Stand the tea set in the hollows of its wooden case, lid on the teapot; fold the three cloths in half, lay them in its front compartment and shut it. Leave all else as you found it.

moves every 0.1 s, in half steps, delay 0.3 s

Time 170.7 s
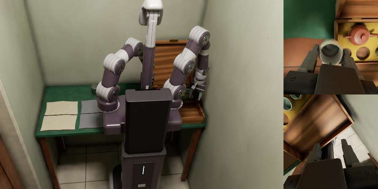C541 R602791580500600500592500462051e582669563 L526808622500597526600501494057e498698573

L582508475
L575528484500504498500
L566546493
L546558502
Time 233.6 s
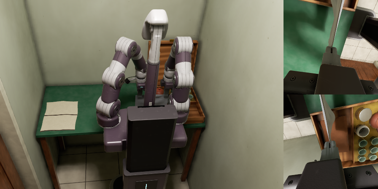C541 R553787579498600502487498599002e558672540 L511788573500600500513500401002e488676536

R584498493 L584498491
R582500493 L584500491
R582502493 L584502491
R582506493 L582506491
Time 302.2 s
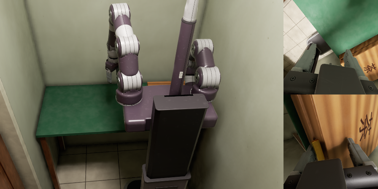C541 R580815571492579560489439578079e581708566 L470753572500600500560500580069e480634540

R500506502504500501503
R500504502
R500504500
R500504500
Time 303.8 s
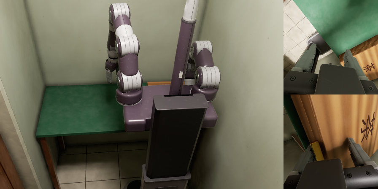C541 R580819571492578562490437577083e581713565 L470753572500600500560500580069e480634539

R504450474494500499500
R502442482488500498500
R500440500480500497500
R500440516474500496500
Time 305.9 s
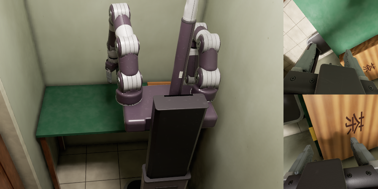C541 R580788572496595530487470595094e580665568 L470753572500600500560500580069e480634539

done
